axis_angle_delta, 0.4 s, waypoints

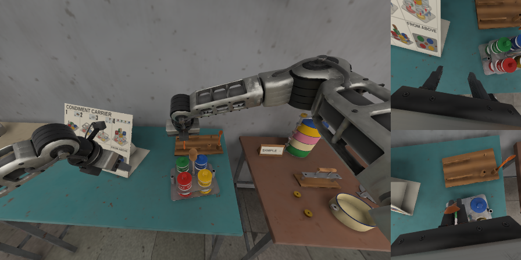R 539 -67 209, 46 -5 -88, -10 -99 0, 7. L 465 173 188, 38 -19 -90, -47 -88 -2, 60. Base. Camera 125 -20 556, 78 -18 -60, -23 -97 0

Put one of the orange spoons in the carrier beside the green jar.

right position: -5.8 5.5 -4.0; rotation: 0.13 0.55 0.82 2.2; gripper: 0.0
left rotation: 0.89 0.41 -0.19 0.1
base: 0.0 0.0 0.0
